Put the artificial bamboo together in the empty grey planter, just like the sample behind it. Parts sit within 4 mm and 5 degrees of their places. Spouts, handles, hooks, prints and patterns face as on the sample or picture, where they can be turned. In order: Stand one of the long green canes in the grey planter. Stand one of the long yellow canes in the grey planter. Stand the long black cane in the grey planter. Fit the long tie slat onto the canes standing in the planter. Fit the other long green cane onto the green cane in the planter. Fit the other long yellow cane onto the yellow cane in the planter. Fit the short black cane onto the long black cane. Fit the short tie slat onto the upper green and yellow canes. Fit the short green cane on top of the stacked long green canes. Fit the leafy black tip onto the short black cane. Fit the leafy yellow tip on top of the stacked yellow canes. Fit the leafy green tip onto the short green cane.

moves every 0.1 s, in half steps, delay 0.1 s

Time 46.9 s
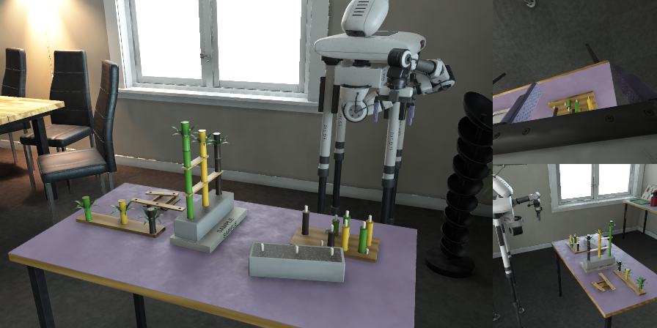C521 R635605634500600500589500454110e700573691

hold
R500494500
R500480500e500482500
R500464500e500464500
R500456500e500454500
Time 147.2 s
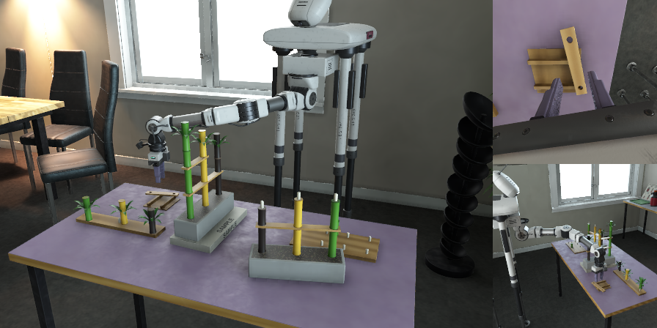C521 R410670661500600500516500599040e500597658

R500508500
R500520500500502500500
R502540499
R502554499
R503560501
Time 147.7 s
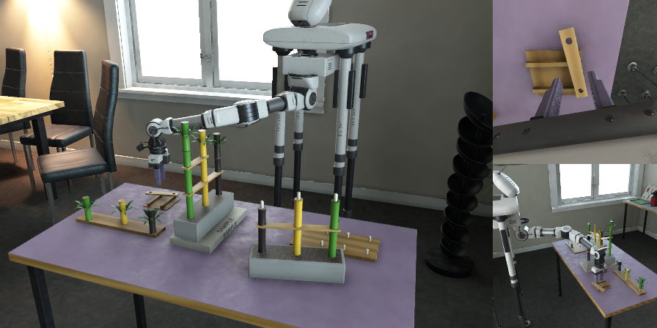C521 R411674661500600500517500599040e500599658

R503554501
R503540501
R502524499
R500512500
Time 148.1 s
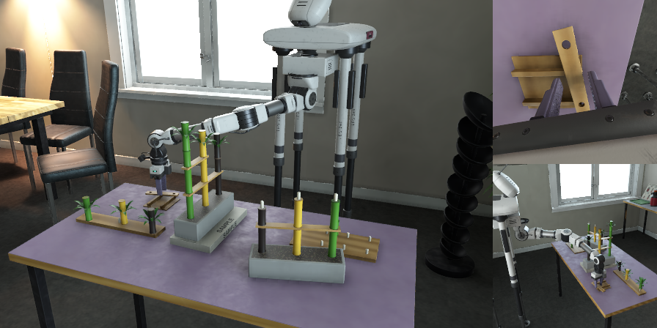C521 R411685661500600501517499599040e499605659

hold
hold
R500500500500502500460
hold
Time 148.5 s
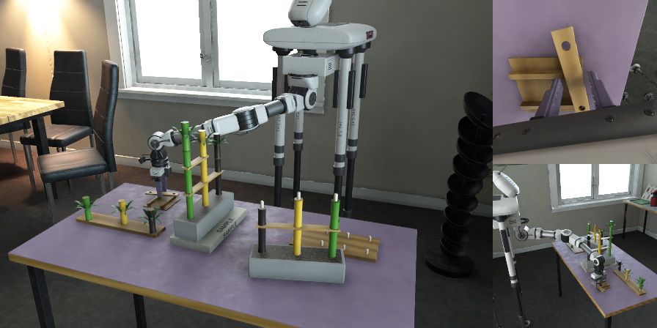C521 R411687661500600500517500599040e499606659

hold
hold
hold
hold
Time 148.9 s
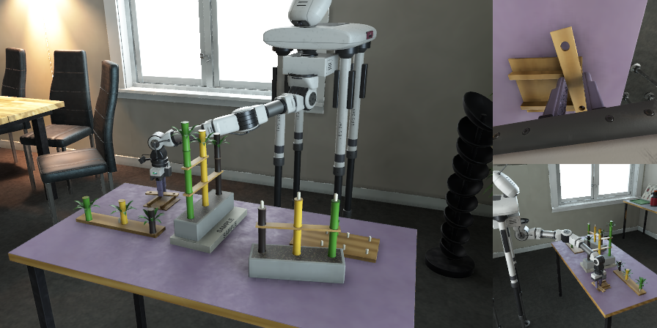C521 R411687661500600500518500598024e499606659

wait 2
R500488500
R503474501
R510452502
R520436503
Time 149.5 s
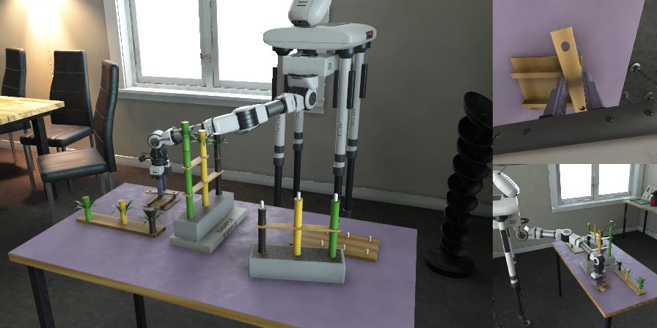C521 R411685661500600500518500598024e499605659

R542424508500498500500
R564424512
R581428513
R588432514
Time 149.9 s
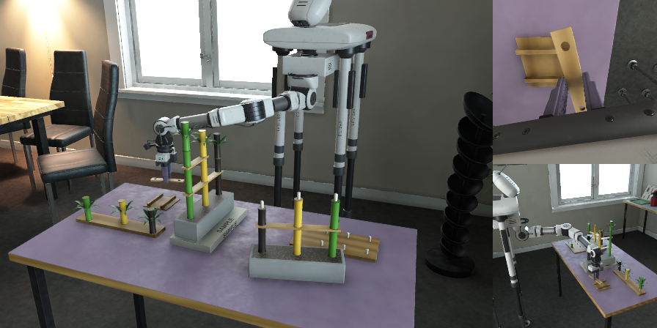C521 R419670663499600500517500599024e508595651

R591434512
R592436509
R593440502
R595442497
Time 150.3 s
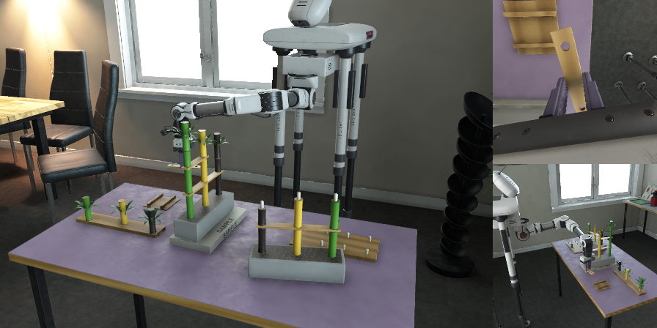C521 R438656665499600500517500599024e525584642

R597442491
R597442487
R596446482501498497500
R595448479
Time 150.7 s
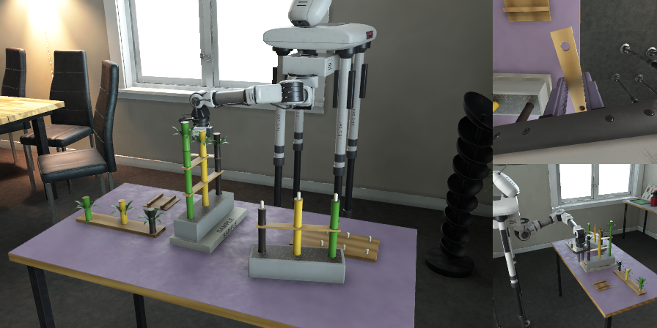C521 R458644663500600500517500599024e544575637

R596448476
R596448473
R597450471
R596450469
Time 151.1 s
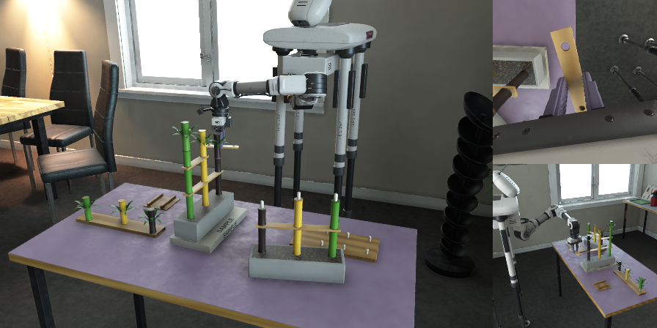C521 R478634659500600500516500599024e565568637

R595452465500498500500
R595454461
R593456457
R592460451502500499500
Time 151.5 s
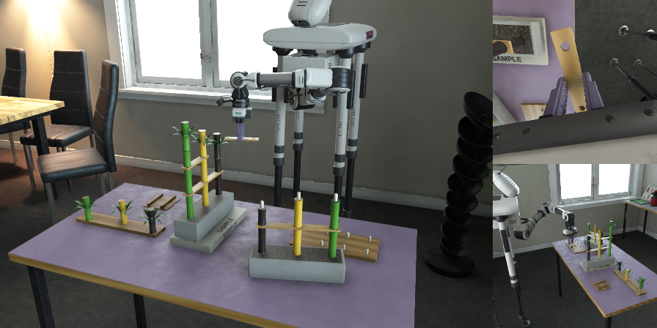C521 R497624652500600499515501599024e587565642

R589464446
R587466442
R580470446
R568476452
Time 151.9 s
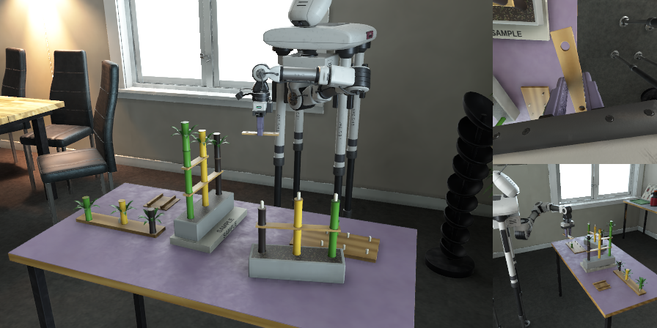C521 R516616641500600500515500599024e606567649

R547484465
R528490477
R514494488
hold
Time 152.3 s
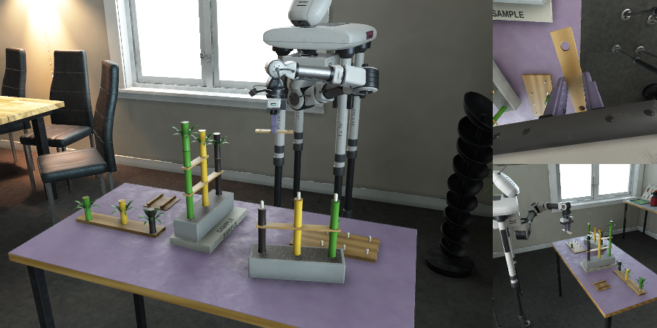C521 R527612633500600500515500599024e614568653

hold
hold
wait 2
R498502501
hold
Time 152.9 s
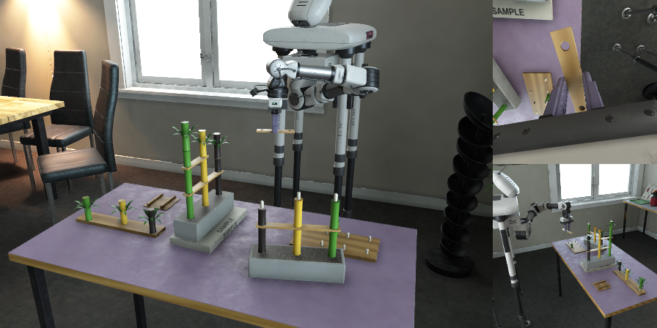C521 R527612633500600500515500599024e614568654

hold
R500500500500498500500
hold
B501500500
B508501500
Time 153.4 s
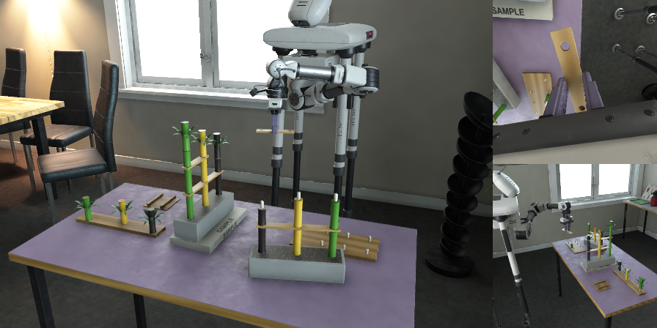C521 R527612633500600500515500599024e614568654

B522502500
B537503500
B550504500
B558505500
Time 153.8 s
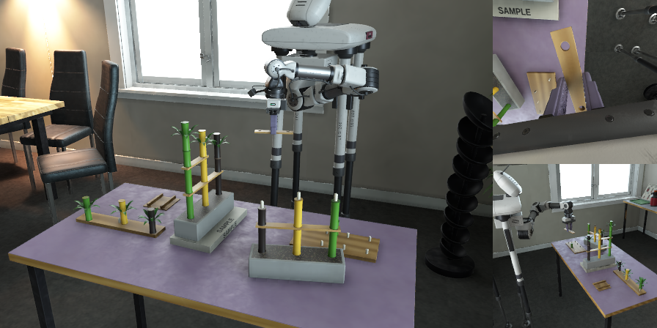C521 R524611626500600500514500599024e611568646

B561506500
B559506501
B552505501
B542503500
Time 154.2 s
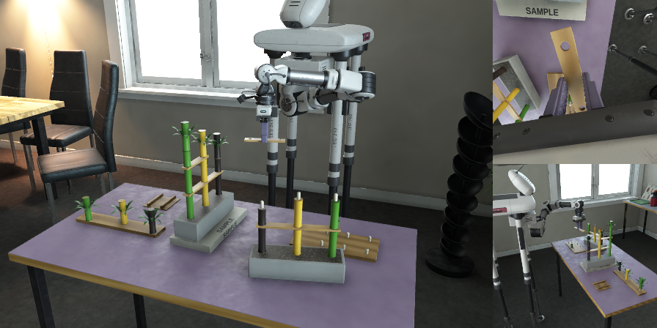C521 R515612602500600500514500599024e602568623

B528502500
R500496504 B512501500
hold
hold
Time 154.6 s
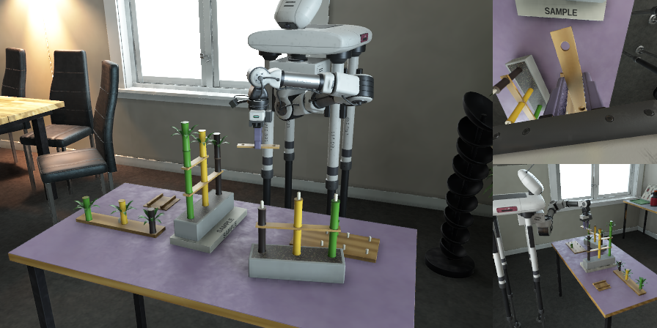C521 R510612590500600501514499599024e597568611

R510500493 B501500500
R520504477
R538506456
R556504442
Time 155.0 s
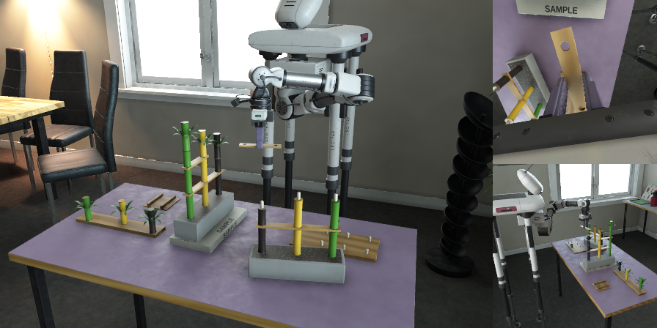C521 R512612588500600500514500599024e598569612

R572504430498500501500
R581506421
R583508415
R583508415
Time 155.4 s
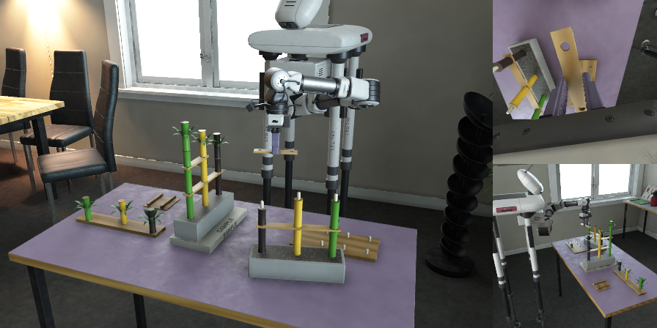C521 R526613574499600500514500599024e604573615

R583506417499498498500e510486515
R582506418e508480516
R575504423e500490504
R564506432
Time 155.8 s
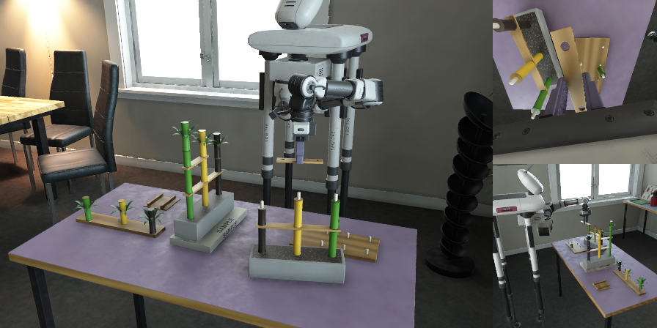C521 R543614557500600500514500599024e607573618

R546504450
R529502469
R513500486
hold
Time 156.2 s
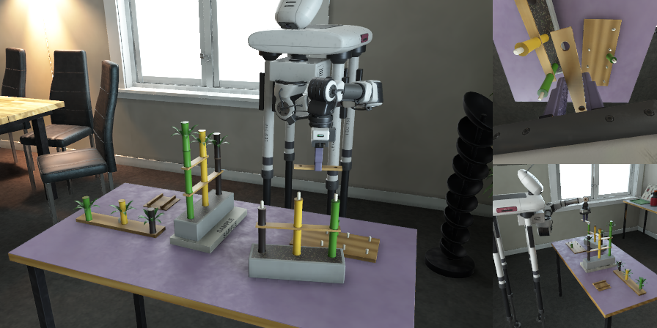C521 R553615546500600500514500599024e607574617

hold
hold
R496502488
R494504474
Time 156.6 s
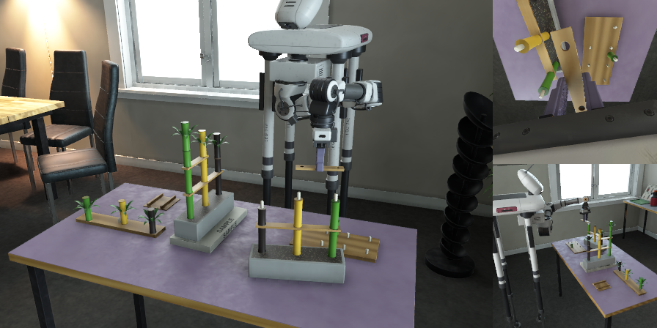C521 R554615545500600500514500599024e606574617

R490510454
R486514437
R484516429
R485518431
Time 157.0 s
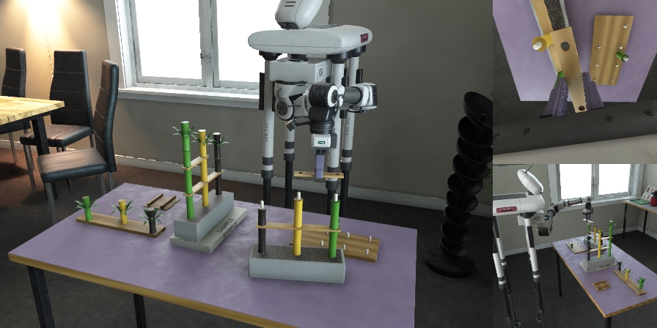C521 R551617535500600500514500599024e600575611

R488524446
R492528462
R497526481
R499522494
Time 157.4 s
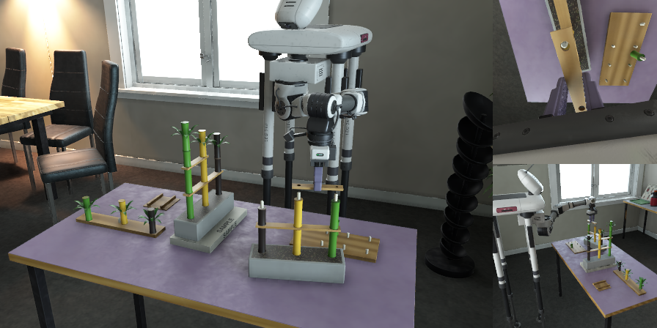C521 R549622525500600500514500599024e591578604

R502520499
R500520500
R500522500
R500522500
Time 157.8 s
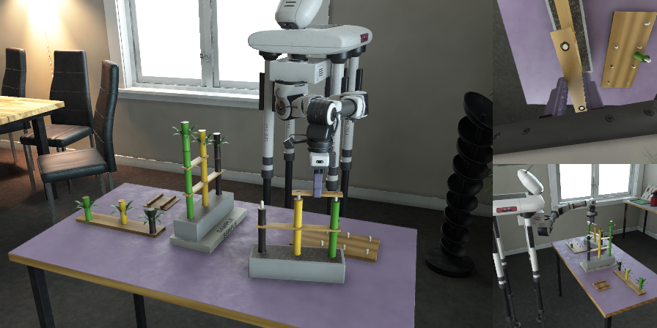C521 R549627524500600500514500599024e591580604

R500520500
R500516500
R500510500
hold
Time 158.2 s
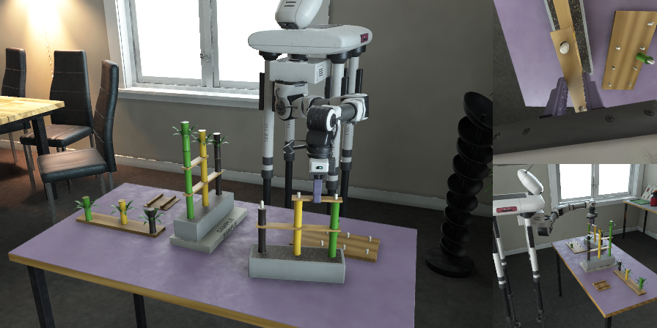C521 R549630524500600500514500599024e592582604

hold
R500502500500500500516
R500500500
hold
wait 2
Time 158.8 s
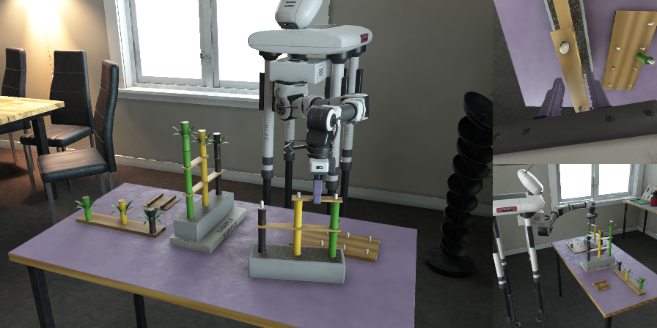C521 R549630524500600500514500599040e592582604

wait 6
R503500501
hold
hold
hold
